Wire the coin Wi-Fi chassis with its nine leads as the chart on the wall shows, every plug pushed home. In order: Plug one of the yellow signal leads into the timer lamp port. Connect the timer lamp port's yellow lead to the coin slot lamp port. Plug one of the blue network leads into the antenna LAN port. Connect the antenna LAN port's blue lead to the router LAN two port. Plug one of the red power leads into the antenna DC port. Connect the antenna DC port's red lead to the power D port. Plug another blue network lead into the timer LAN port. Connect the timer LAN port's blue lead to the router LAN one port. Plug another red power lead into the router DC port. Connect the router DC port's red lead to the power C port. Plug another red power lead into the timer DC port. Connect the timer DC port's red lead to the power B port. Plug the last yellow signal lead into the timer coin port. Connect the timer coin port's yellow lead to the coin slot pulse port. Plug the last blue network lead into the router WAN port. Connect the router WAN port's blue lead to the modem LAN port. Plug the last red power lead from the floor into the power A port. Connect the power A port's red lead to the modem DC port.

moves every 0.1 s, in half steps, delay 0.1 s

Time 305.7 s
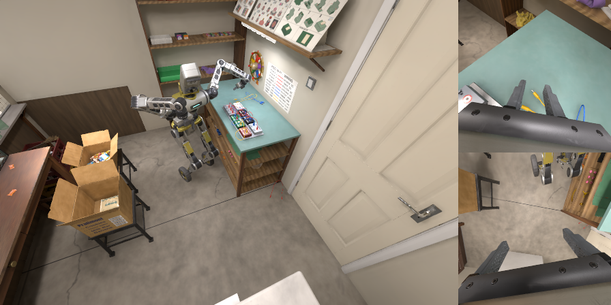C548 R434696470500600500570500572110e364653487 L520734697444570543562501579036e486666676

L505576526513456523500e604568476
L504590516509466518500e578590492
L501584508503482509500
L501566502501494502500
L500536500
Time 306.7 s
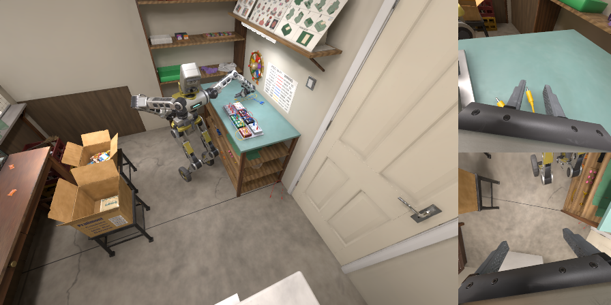C548 R434696470500600500570500572110e364653487 L522760703419553524528500596036e512687671

L501530497501500502500
L502534499
L500530500
L500522500
L500514500
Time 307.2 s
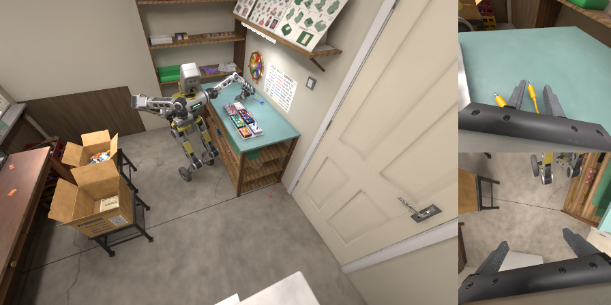C548 R434696470500600500570500572110e364653487 L522766703418553524528500596036e514692671

L500508500
hold
hold
L500500500500500500464
hold
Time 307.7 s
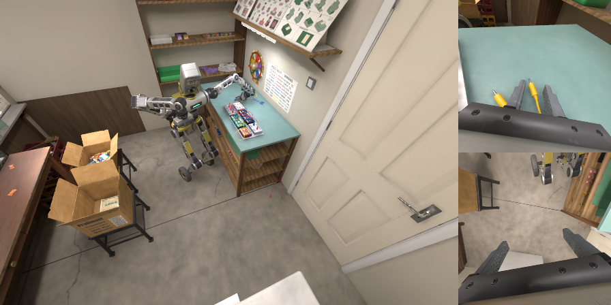C548 R434696470500600500570500572110e364653487 L522768703418553524528500596036e514694670

hold
hold
hold
hold
L503468497500502500500
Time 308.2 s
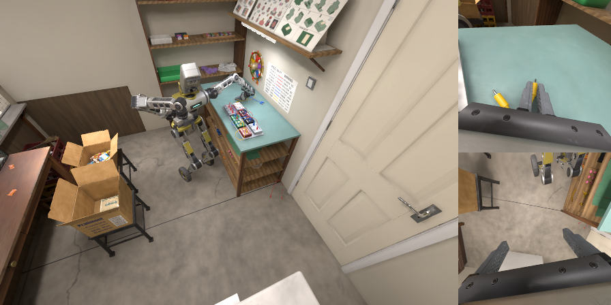C548 R434696470500600500570500572110e364653487 L522768703418553524528500596010e514693670

L508434493499510503500
L520414484502528506500
L533410473506546511500e489438487
L544410462509556514500e502434470
L552414455509560514500e512428451
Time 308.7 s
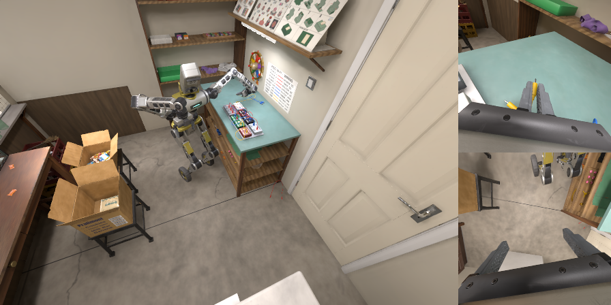C548 R434696470500600500570500572110e364653487 L527749698425548546552499585010e511681670

L559416446509560514500e519424431
L567418439510558511500e523422408
L571424433512554508500e519428397
L574428430511552507500e510444413
L576430429512552504500e498462443
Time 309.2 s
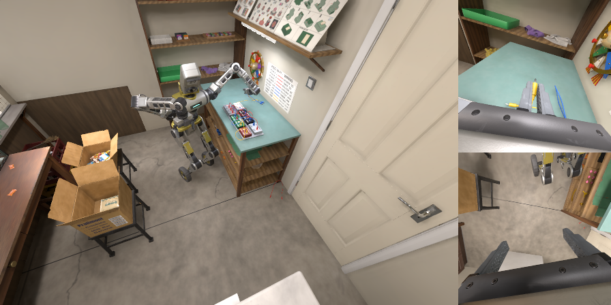C548 R434696470500600500570500572110e365653487 L545726681458534585590500544010e515661649

L578428428512552504500e491468459
L577426427514552503500e489470459
L579426426513554501500e489478476
L579428426513554500500e488486492
L579426426514554497500e490492502
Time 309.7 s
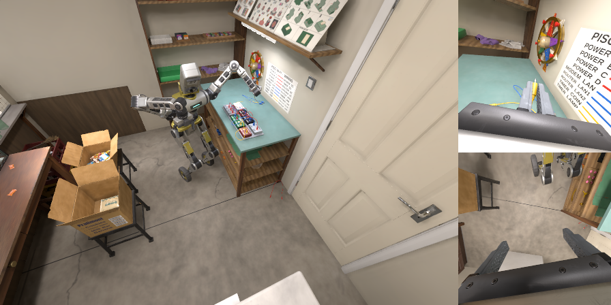C548 R434696470500600500570500572110e365653487 L569704658510521597599500489010e513651636

L579424426515554494500e492496512
L579422426513556495500e491500522
L576420429512558493500e487504535
L569416434514560491500e483510547
L561416441513562489500e481516563
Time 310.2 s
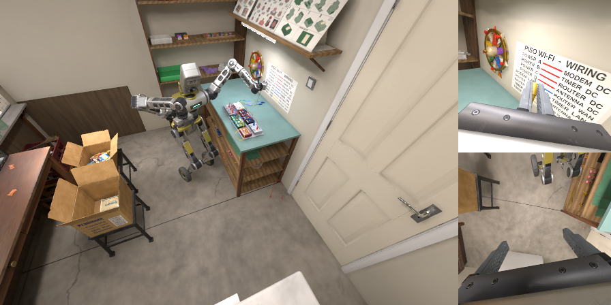C548 R434696470500600500570500572110e364653487 L588684640556508583583500444010e511651640

L553416448510564488500e476524573
L545416455510564488500e471530577
L537416463510562486500e463530573
L531416469507562485500
L524416474503562486500
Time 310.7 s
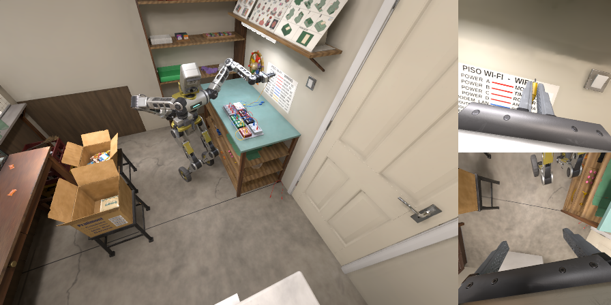C548 R434696470500600500570500572110e364653487 L601660626592492538538500407010e504657658

L516418481501564485500
L510420488501564485500
L505420492499562485500
L502418493496562484500
L499422496494560485500
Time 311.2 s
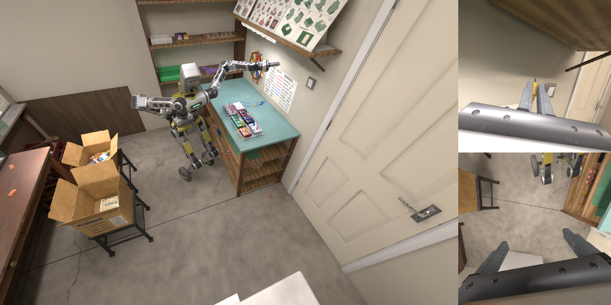C548 R434696470500600500570500572110e364653487 L604637622596478480480500402010e495666672

L497428499495554487500
L496440500494544489500
L497456497495534493500
L497476499497520497500
L498490501
